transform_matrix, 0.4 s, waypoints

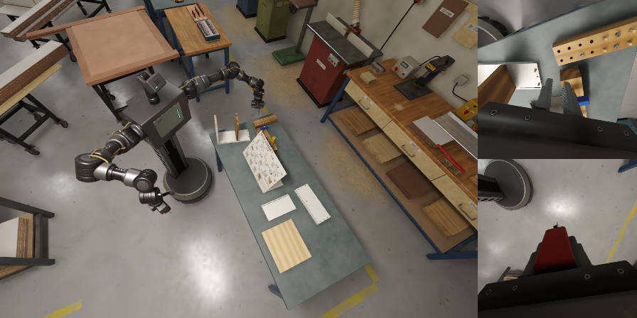R 505 -421 496, -1 1 -100, 99 -15 -1, 42. L 408 684 183, 16 -19 -97, 86 50 5, 19. Base. Camera 965 -432 1575, -26 40 -88, 80 59 4
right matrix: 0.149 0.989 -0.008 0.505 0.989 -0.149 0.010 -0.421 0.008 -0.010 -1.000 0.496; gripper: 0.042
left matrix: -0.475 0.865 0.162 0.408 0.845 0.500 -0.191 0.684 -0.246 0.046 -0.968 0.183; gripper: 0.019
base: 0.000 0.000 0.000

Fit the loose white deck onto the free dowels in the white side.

right matrix: 0.149 0.989 -0.009 0.505 0.989 -0.149 0.010 -0.421 0.009 -0.010 -1.000 0.498; gripper: 0.032
left matrix: -0.139 0.989 0.041 0.445 0.985 0.143 -0.094 0.687 -0.099 0.027 -0.995 0.241
